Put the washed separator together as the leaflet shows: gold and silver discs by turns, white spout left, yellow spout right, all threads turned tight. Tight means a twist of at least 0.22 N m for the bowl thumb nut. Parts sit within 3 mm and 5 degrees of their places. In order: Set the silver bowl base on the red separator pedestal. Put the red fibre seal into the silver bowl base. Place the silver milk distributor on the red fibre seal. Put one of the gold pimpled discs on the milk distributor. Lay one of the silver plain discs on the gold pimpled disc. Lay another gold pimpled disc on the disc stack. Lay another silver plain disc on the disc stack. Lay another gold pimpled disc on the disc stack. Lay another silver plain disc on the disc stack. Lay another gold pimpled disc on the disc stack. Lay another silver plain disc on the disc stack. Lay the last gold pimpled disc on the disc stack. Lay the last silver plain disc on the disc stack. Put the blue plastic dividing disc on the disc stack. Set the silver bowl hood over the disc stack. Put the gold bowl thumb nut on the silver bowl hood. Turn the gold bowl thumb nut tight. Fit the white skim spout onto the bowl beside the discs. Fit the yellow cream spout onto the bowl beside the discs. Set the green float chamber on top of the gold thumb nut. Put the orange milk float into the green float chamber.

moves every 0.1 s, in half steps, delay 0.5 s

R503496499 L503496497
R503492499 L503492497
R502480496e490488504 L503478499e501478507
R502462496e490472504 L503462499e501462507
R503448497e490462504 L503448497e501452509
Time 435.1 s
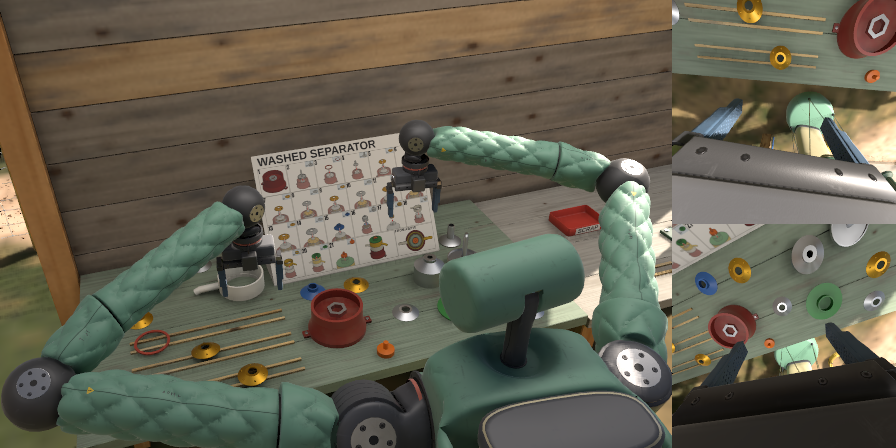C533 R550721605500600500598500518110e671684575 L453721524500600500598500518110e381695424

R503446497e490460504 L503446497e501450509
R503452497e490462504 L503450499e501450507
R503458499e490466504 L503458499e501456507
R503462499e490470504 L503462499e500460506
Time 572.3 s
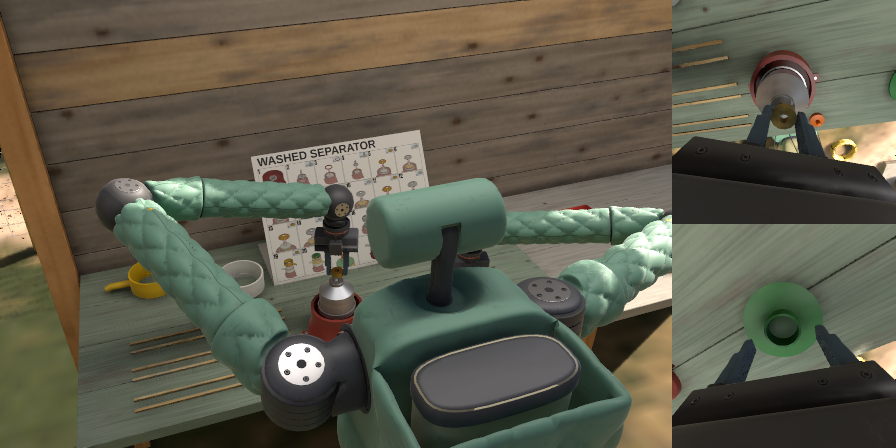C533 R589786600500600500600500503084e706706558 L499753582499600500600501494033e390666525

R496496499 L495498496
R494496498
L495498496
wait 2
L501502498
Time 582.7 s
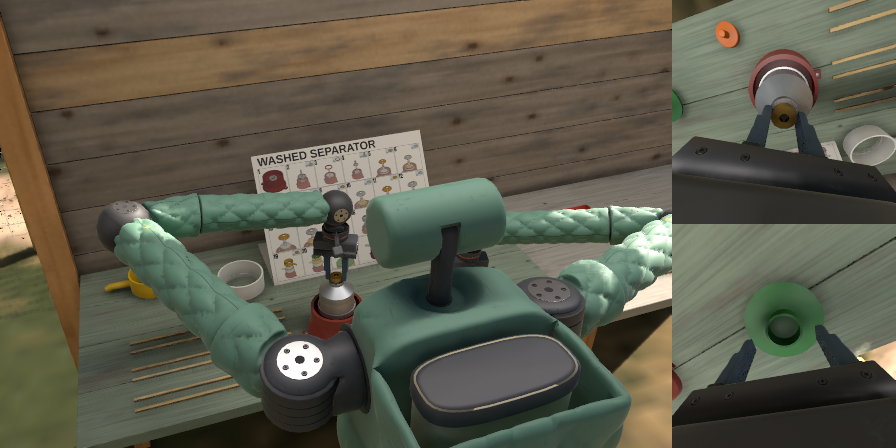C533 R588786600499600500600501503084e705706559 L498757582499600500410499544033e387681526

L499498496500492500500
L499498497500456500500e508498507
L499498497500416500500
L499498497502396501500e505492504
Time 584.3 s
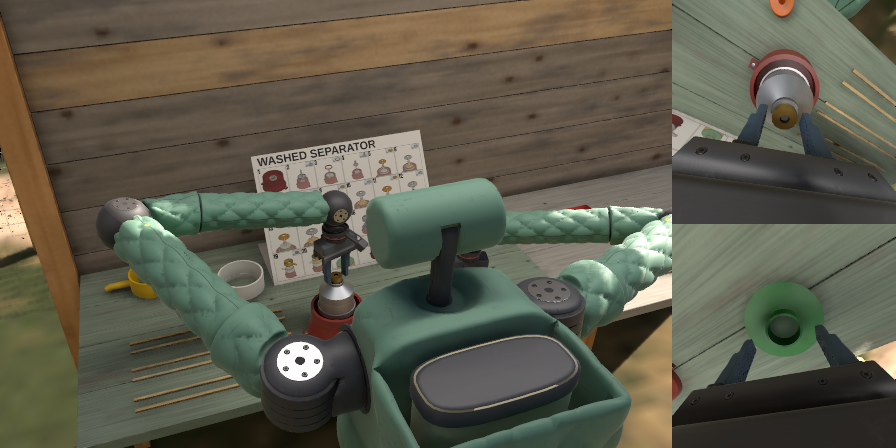C533 R588786600499600500600501503084e705706559 L498757582500600500435500424046e388677526

L499498497502392501500e507488505
L499498497503392499500
L499496497501392498500e507492505
L499498497500394500500
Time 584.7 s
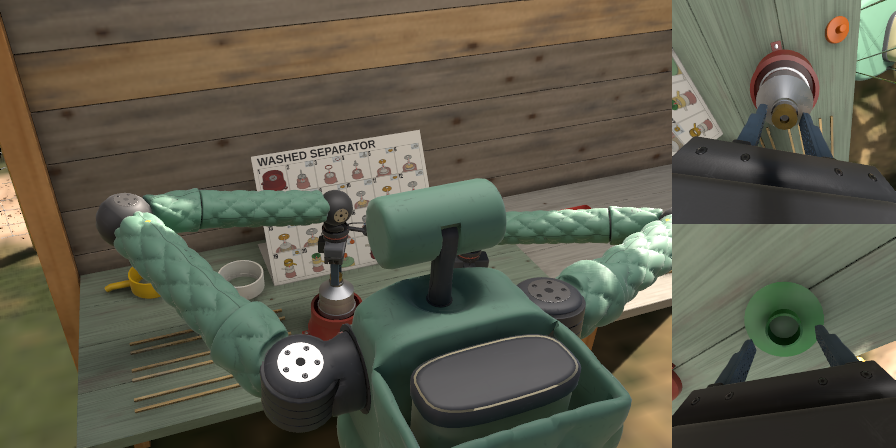C533 R588786600499600500600501503084e705706559 L498757582499600500517500402046e388674526

L499496497500394500500e512490508
L499496497500390500500
L499496497501392498500e511492506
L499498496501390498500
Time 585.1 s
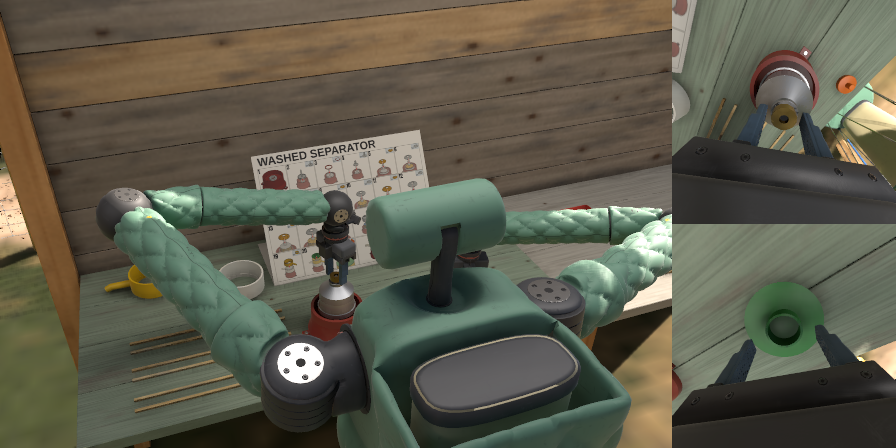C533 R588786600499600500600501503084e705706559 L498757582500600500583500444046e389671526

L499498497500392500500e509486505
L499498497500392500500
L499496497502392501500
L499498497500394500500e509488505
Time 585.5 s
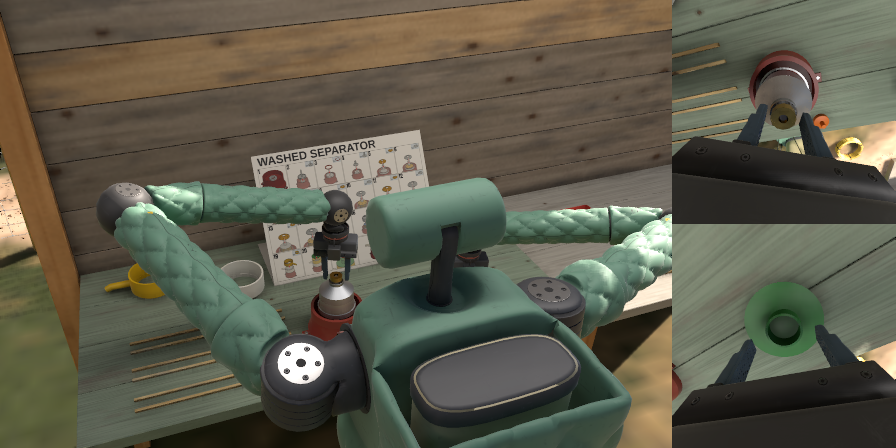C533 R588786600499600500600501503084e705706559 L498757582500600500598500520046e390668526

L499498497500400500500
L501496498500436500500
hold
hold
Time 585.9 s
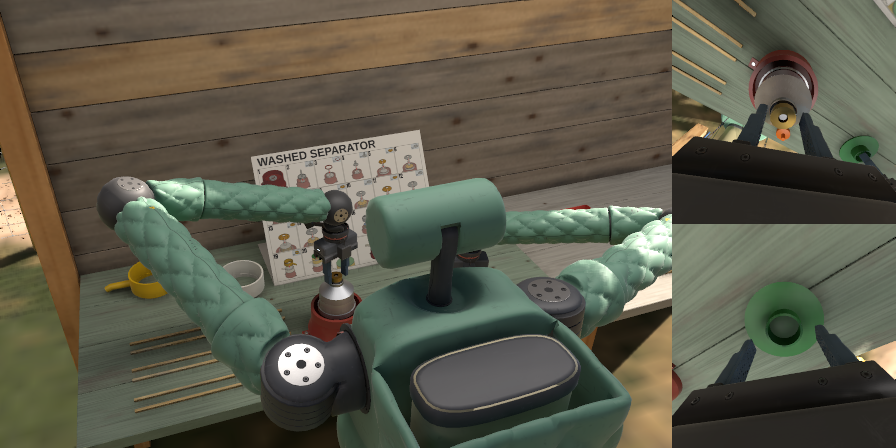C533 R588786600499600500600501503084e705706559 L498757582500600500563500578046e391665526

L497498497502500501478
hold
hold
hold
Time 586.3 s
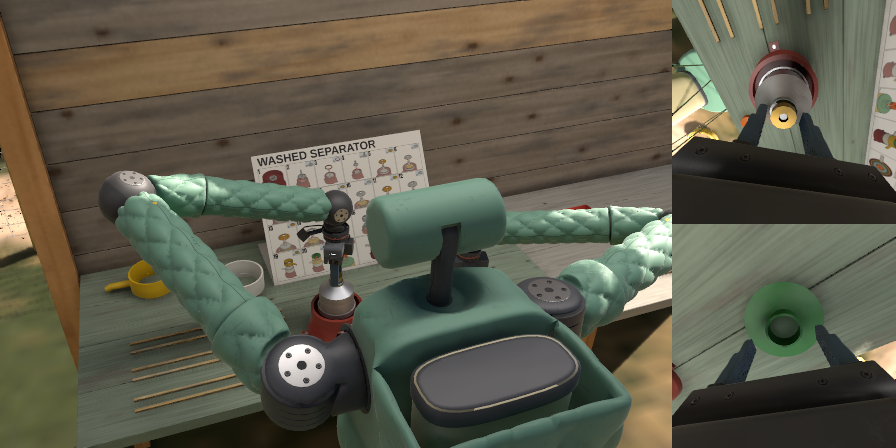C533 R588786600499600500600501503084e705706559 L498757582499600500510501600046e392662526

hold
hold
hold
hold
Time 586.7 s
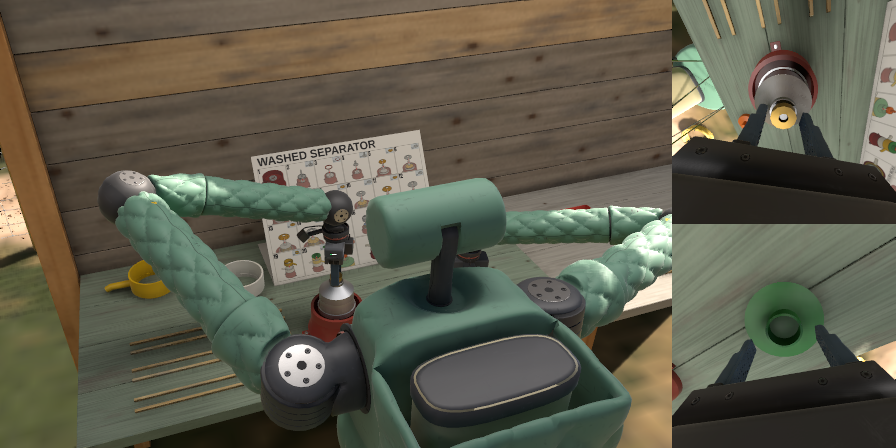C533 R588786600499600500600501503084e705706559 L498757582499600500509500600046e392662526

hold
hold
hold
hold
L501498498500544500500
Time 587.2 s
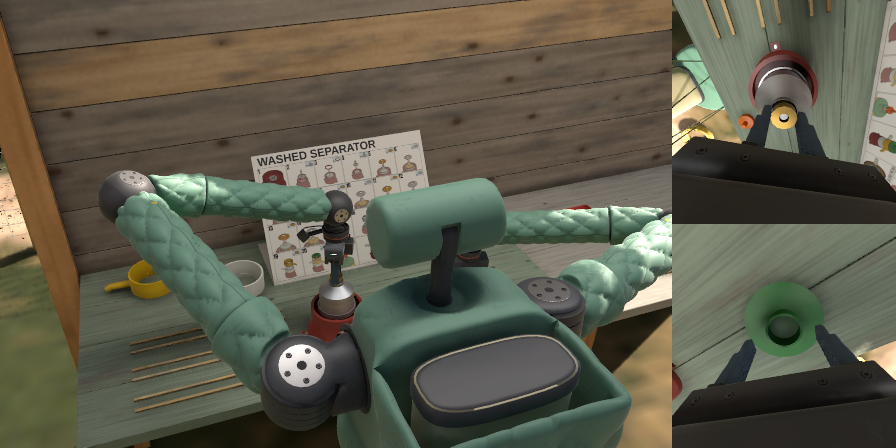C533 R588786600499600500600501503084e705706559 L498757582499600500510500600033e392662526

L501498498500588500500e497522508
L499498497498608499500
L499498497498610499500e497526508
L499498497500608500500
L499498497500608500500e498520506
L499498497500608500500
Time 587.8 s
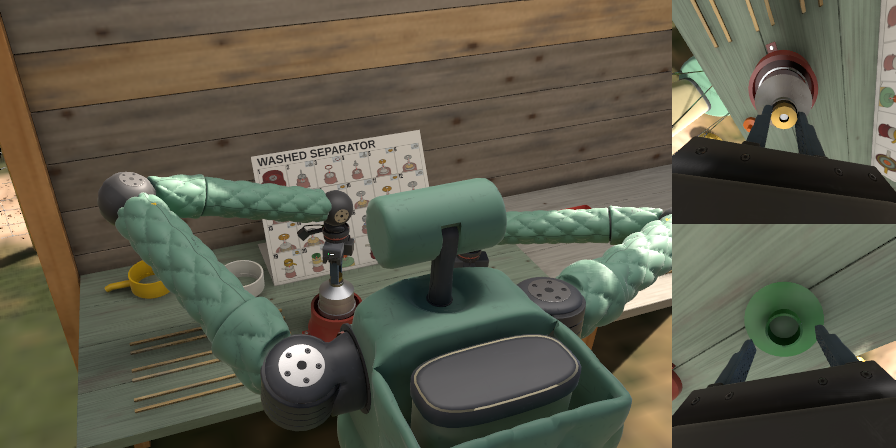C533 R588786600499600500600501503084e705706559 L498757582499600500539500592033e392664526

L499498497499608502500
L499498497499606502500e501520509
L499498497500608500500
L499498497500608500500e502518507
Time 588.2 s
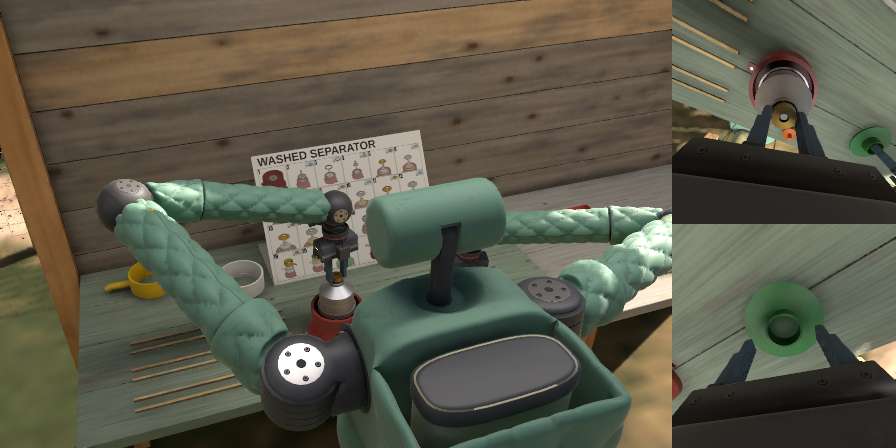C533 R588786600499600500600501503084e705706559 L498757582500600500593500536033e390668526

L499498497500608500500
L501498498502610501500e502516507
L501498498502608501500
L501498498502606501500e502516507
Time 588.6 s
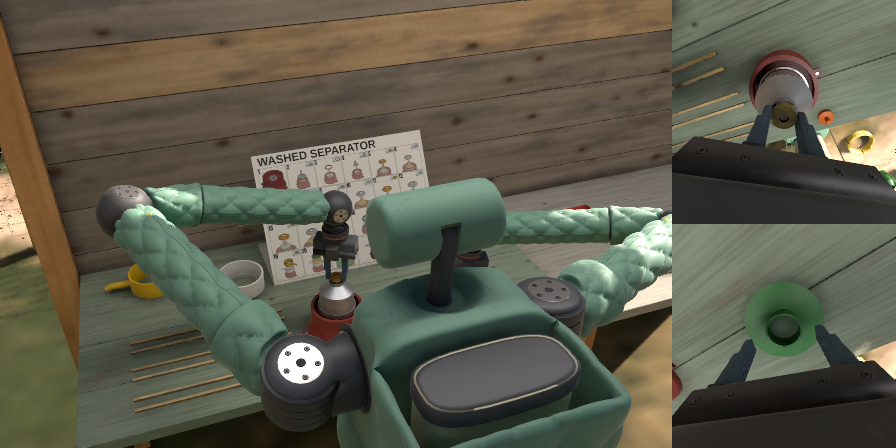C533 R588786600499600500600501503084e705706559 L498757582500600500591500459033e389671526

L498498499500608500500
L498498499500610500500e502518507
L499498497502608501500
L501498498502608501500e504514508
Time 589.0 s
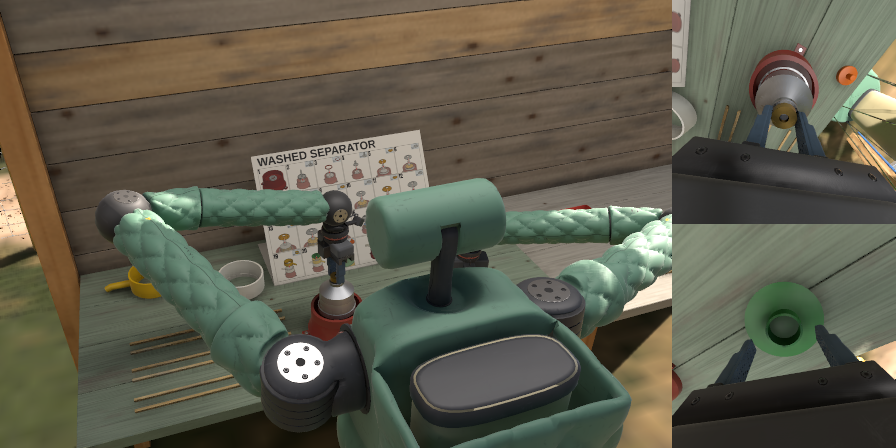C533 R588786600499600500600501503084e705706559 L498757582500600500534500406033e388674526

L501498498503608499500
L501498498501606498500e501516504
L499498497501606498500
L501498498501606498500e501516504
